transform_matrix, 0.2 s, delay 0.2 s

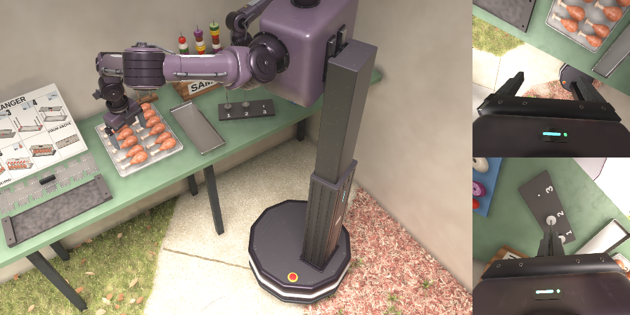R 389 -123 155, 0 0 -100, -33 95 0, 5. L 452 431 292, 0 0 -100, 0 -100 0, 110. Base. Camera -452 927 1245, 43 -49 -76, -80 -60 -7
right matrix: -0.945 -0.327 0.002 0.389 -0.327 0.945 0.001 -0.123 -0.002 0.000 -1.000 0.155; gripper: 0.005
left matrix: 1.000 0.000 -0.002 0.452 0.000 -1.000 -0.002 0.431 -0.002 0.002 -1.000 0.292; gripper: 0.110
base: 0.000 0.000 0.000

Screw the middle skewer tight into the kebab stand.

right matrix: -0.937 -0.348 0.002 0.388 -0.348 0.937 0.000 -0.123 -0.002 -0.001 -1.000 0.154; gripper: 0.020
